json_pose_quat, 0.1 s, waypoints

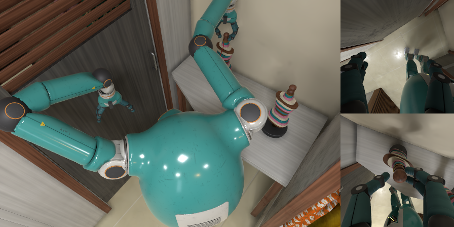R 551 -343 309, 0 0 -100, -53 -85 0, 32, tips 0 -25 145, 12 24 147, -12 24 147. L 267 245 277, 6 8 -100, 6 -100 -8, 126, tips 0 75 145, 12 -74 147, -12 -74 147. Base. Camera -373 57 1113, 56 -4 -82, -22 -97 -10
{"right": {"position": [0.551, -0.343, 0.309], "rotation": [0.002, 0.961, -0.278, 0.001], "gripper": 0.032, "thumb": [0.000, -0.025, 0.145], "index": [0.012, 0.024, 0.147], "middle": [-0.012, 0.024, 0.147]}, "left": {"position": [0.267, 0.245, 0.277], "rotation": [0.040, -0.998, -0.030, -0.030], "gripper": 0.126, "thumb": [0.000, 0.075, 0.145], "index": [0.012, -0.074, 0.147], "middle": [-0.012, -0.074, 0.147]}, "base": [0.000, 0.000, 0.000]}

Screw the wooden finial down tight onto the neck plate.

{"right": {"position": [0.550, -0.342, 0.310], "rotation": [0.000, 0.982, -0.189, 0.001], "gripper": 0.023, "thumb": [0.000, -0.021, 0.145], "index": [0.012, 0.018, 0.147], "middle": [-0.012, 0.019, 0.147]}, "left": {"position": [0.267, 0.246, 0.278], "rotation": [0.037, -0.998, -0.028, -0.030]}}
